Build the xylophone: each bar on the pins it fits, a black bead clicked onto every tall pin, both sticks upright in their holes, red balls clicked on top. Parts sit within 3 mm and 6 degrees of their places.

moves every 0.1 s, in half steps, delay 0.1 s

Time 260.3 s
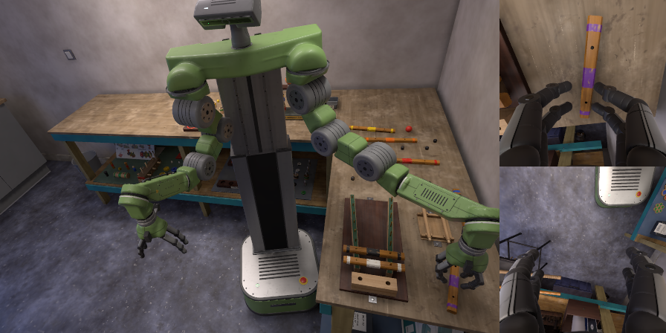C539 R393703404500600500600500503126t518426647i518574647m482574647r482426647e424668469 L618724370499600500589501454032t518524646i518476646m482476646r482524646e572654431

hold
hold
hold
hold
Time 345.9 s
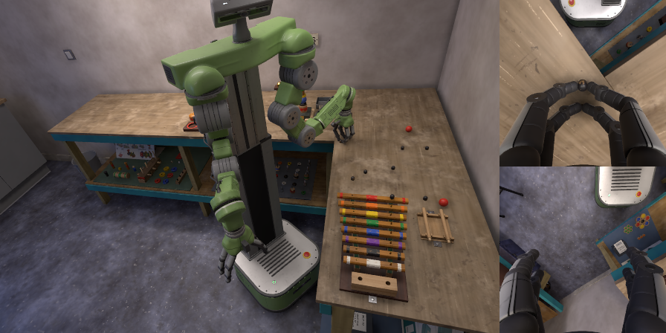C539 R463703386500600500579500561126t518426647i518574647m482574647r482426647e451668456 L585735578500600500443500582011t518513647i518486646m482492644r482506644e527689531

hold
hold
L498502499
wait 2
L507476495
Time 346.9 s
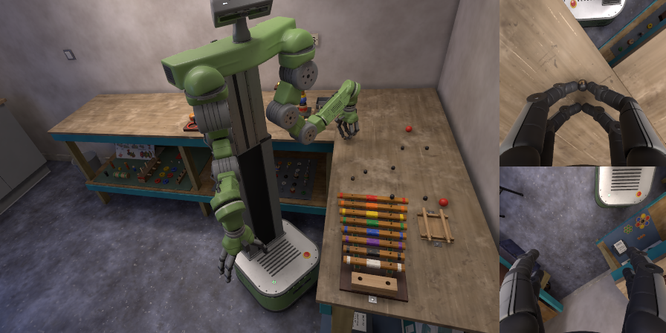C539 R463703386500600500579500561126t518426647i518574647m482574647r482426647e451668456 L591727573500600500448500586011t518513647i518486646m482492644r482506644e529687533

L578480430498536499500
L575484422498536499500
L569486412498534499500
L560486408498532499500
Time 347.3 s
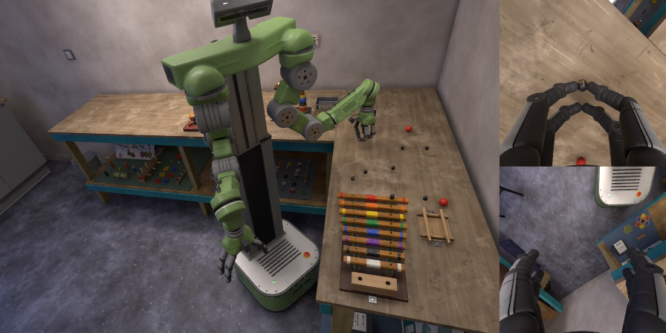C539 R463703386500600500579500561126t518426647i518574647m482574647r482426647e451668456 L607724558500600500472500596011t518513647i518486646m482492644r482506644e537684535

L553486404498532499500
L545486399498532499500
L539486396498530499500
L532488393498530499500
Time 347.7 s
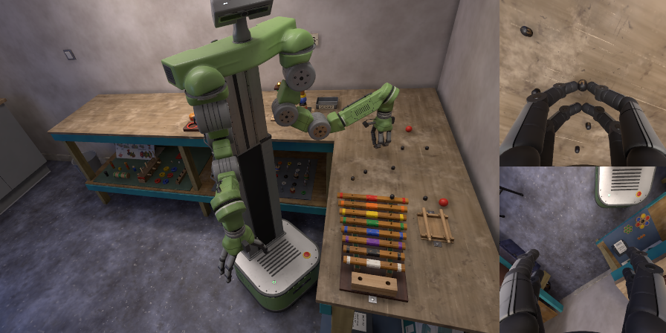C539 R463703386500600500579500561126t518426647i518574647m482574647r482426647e451668456 L618721536499600500496500600011t518513647i518486646m482492644r482506644e545682533

L526488392498530499500
L517488391498530499500
L511486390498530499500
L502486390498528499500
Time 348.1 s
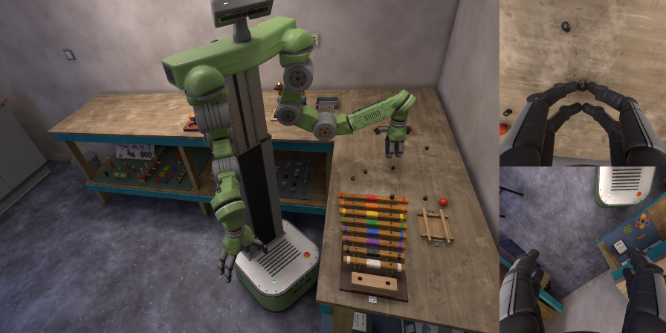C539 R463703386500600500579500561126t518426647i518574647m482574647r482426647e451668456 L623718513499600501518499598011t518513647i518486646m482492644r482506644e552680528

L496486389496528498500
L488488390498528499500
L483488391498528499500
L476488392498526499500
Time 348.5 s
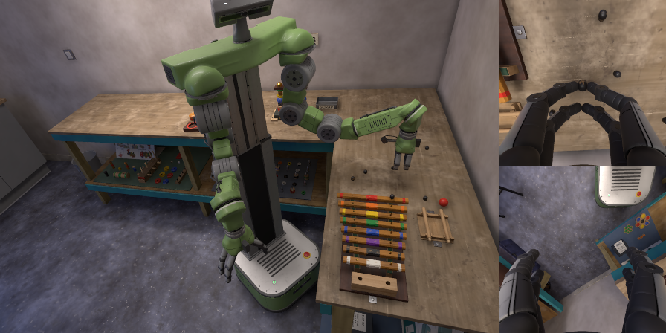C539 R463703386500600500579500561126t518426647i518574647m482574647r482426647e451668456 L622716488500600501538499592011t518513647i518486646m482492644r482506644e556678520

L470488394497526501500
L463488394497526501500
L457488398498526499500
L452488399498526499500
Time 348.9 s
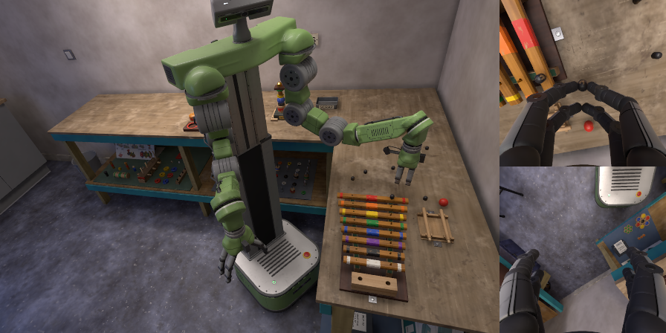C539 R463703386500600500579500561126t518426647i518574647m482574647r482426647e451668456 L616714465500600500555500583011t518513647i518486646m482492644r482506644e557676510

L449490405497524501500
L450490419497520501500
L457490436498518499500
L470492459498512499500
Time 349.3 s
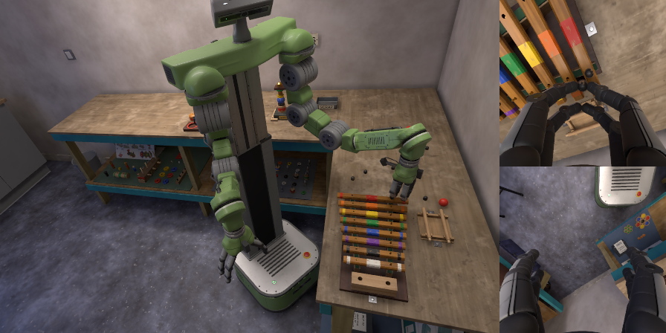C539 R463703386500600500579500561126t518426647i518574647m482574647r482426647e451668456 L605712446500600500569500573011t518513647i518486646m482492644r482506644e556674501

L481496476499506502500
L490498493499504502500
hold
hold
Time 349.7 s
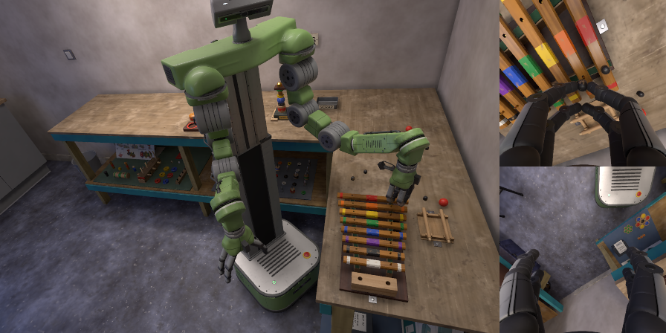C539 R463703386500600500579500561126t518426647i518574647m482574647r482426647e451668456 L601711441500600500572500569011t518513647i518486646m482492644r482506644e555673497

hold
hold
hold
L501498503
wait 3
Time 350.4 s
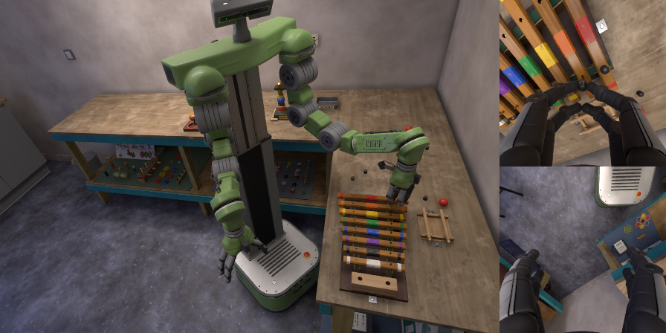C539 R463703386500600500579500561126t518426647i518574647m482574647r482426647e451668456 L602711441500600500572500569011t518513647i518486646m482492644r482506644e555673498

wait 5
L498512504
L500524504
L500528504
L499526502
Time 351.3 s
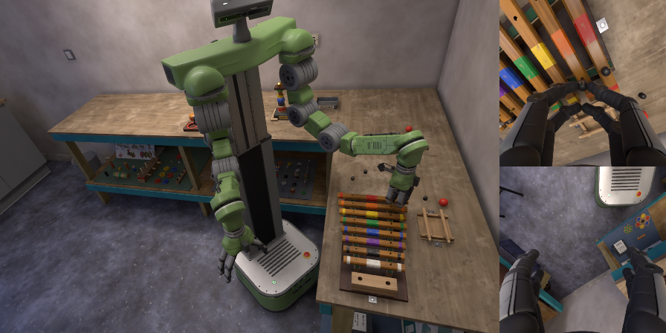C539 R463703386500600500579500561126t518426647i518574647m482574647r482426647e451668456 L602714441500600500572500569011t518513647i518486646m482492644r482506644e555675498

L499522502
L499516502
L498508504
hold
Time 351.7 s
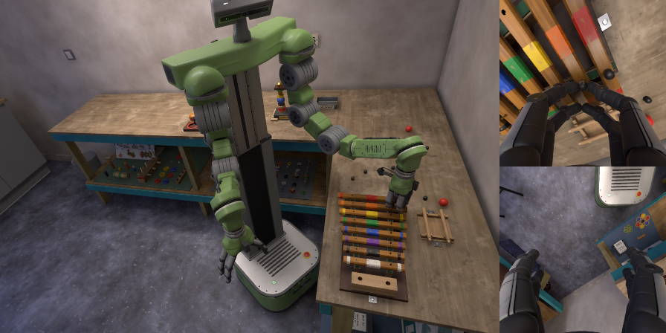C539 R463703386500600500579500561126t518426647i518574647m482574647r482426647e451668456 L602719441500600500572500569011t518513647i518486646m482492644r482506644e555678498

L499500502500498500500
Le495480504
hold
Le495486504
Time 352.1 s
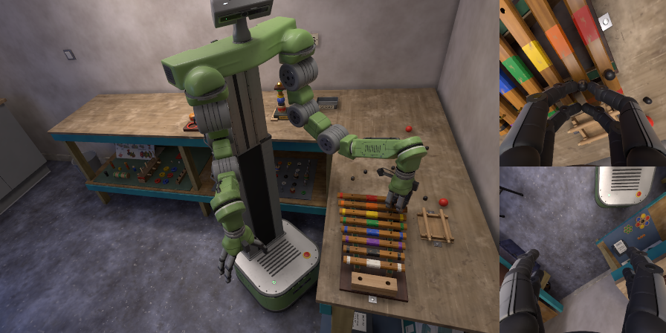C539 R463703386500600500579500561126t518426647i518574647m482574647r482426647e451668456 L602719441500600500572500570011t518513647i518486646m482492644r482506644e555677499

hold
hold
L499500502t500496499i500506499
L499504502t500499500i500502500r500499500
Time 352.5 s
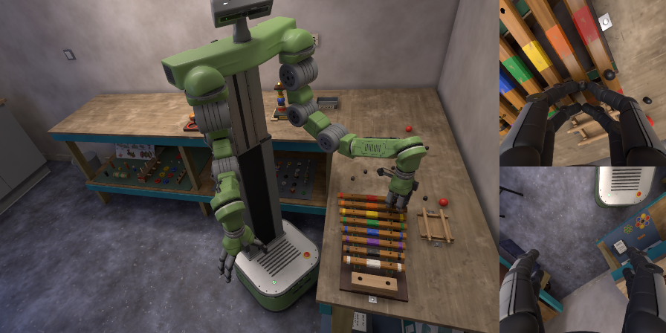C539 R463703386500600500579500561126t518426647i518574647m482574647r482426647e451668456 L602719441500600500572500570011t518513647i518486646m482492644r482506644e554676499

Lt500501500i500499500m500499500r500501500
Li500499499m500498500r500502500
Lt500502499i500498499m500497500r500503500
Lt500502500i500497500m500497500r500503500
Lt500505500i500495500m500494501r500507501
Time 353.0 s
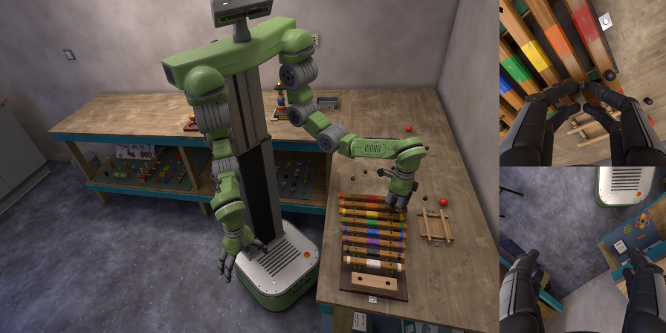C539 R463703386500600500579500561126t518426647i518574647m482574647r482426647e451668456 L602720441500600500572500570016t518515647i518484646m482489644r482508644e554676499

Li500496500m500493501r500509501
Li500498501m500494502r500508502
L501488503m500495502r500506502
L502466505m500497501
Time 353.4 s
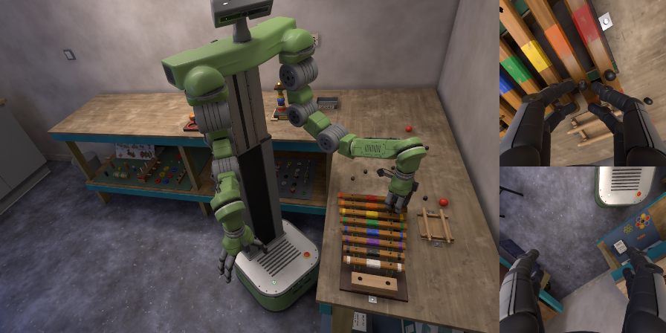C539 R463703386500600500579500561126t518426647i518574647m482574647r482426647e451668456 L602720441500600500572500570024t518520647i518480647m482483646r482517646e554676499

L513452514500504500500
L532460533500514500500i500500499
L554478551500522500500
L566496563500528500500
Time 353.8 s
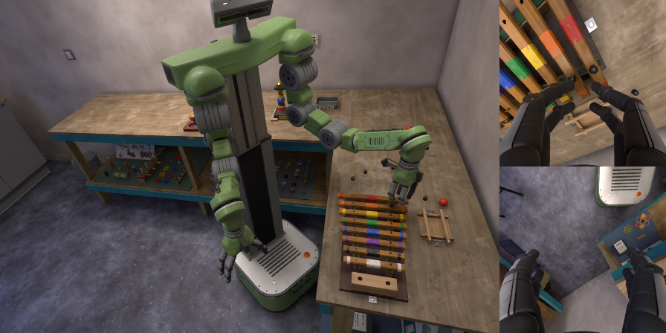C539 R463703386500600500579500561126t518426647i518574647m482574647r482426647e451668456 L607712446500600500576500565024t518520647i518480647m482480647r482519647e556672500

L574508569500532500500
L576512574501534498500
L572514577499532497500
L570514578499530497500
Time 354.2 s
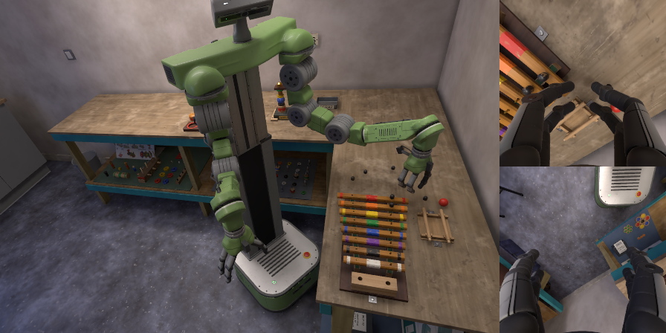C539 R463703386500600500579500561126t518426647i518574647m482574647r482426647e451668456 L623713461500600500589500545024t518520647i518480646m482480647r482519647e562670505

L567514579501530498500
L566514580501530498500
L565516582500530500500
L562514583500530500500
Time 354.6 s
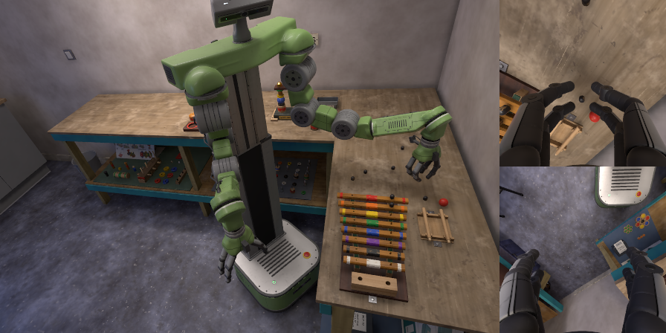C539 R463703386500600500579500561126t518426647i518574647m482574647r482426647e451668456 L638717477500600500597500524024t518520647i518480646m482480647r482519647e569669510

L560514584501530498500
L559514586501530498500
L558512587499530497500
L555512588499530497500
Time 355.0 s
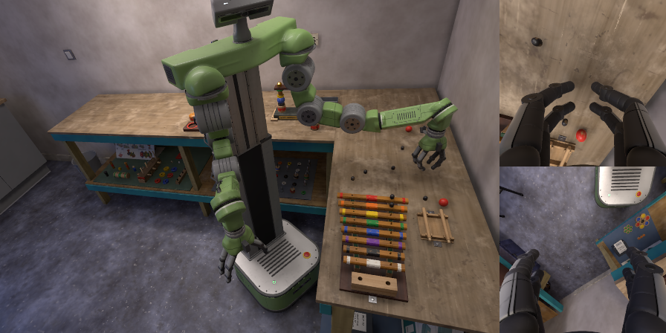C539 R463703386500600500579500561126t518426647i518574647m482574647r482426647e451668456 L651720495499600500600501501024t518520647i518480646m482480647r482519647e577667516

L551514591501530498500
L549514592501530498500
L549512592501528498500
L546512592501528498500
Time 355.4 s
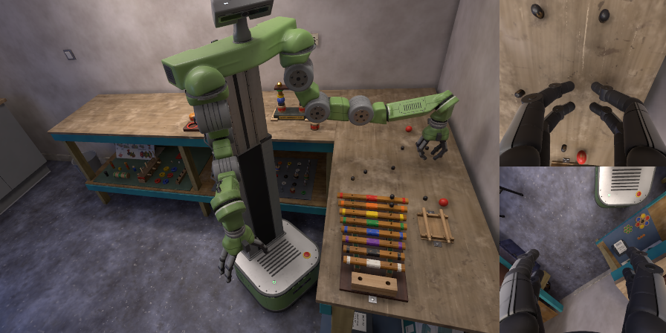C539 R463703386500600500579500561126t518426647i518574647m482574647r482426647e451668456 L663724515499600500598501479024t518520647i518480646m482480647r482519647e586663524

L542512588499528497500
Re501502498 L533510574499522497500e532468533
L523504555501516498500
L511502535501510498500
